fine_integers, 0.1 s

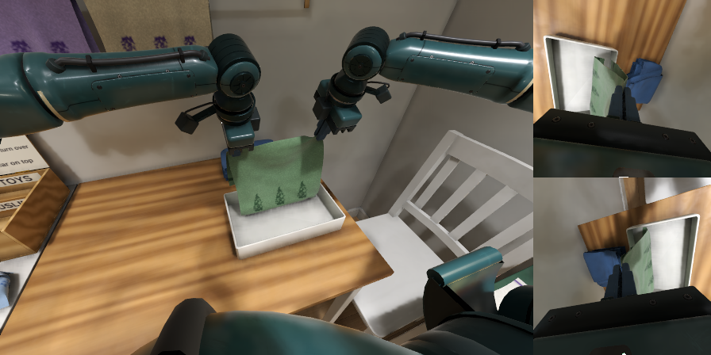R 504 -299 1032, 40 -1 -92, -92 0 -40, 3. L 503 -80 1031, 41 0 -91, 91 0 41, 2. Base. Head -18 42. Camera 109 -26 1297, 71 -23 -67, -31 -95 0
50411,-29856,103230,-20000,19975,-4226,304,50305,-7975,103144,19890,19887,4204,236,0,0,0,-3157,7314

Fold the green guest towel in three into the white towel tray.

48077,-29881,100916,-20354,20347,-3593,510,48016,-7945,100883,20292,20260,3654,56,1,14,2,-3131,7319
